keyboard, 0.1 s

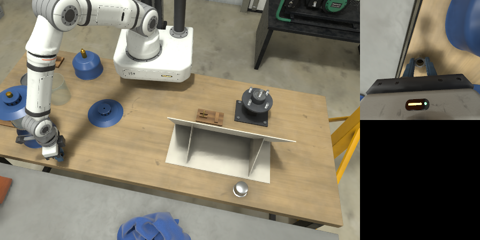R -441 969 474, 0 100 0, -25 0 97, 28. Base. Camera 989, 3 83 56, 100 -4 0

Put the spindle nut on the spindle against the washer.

> d13 r9 w6 q1 x26
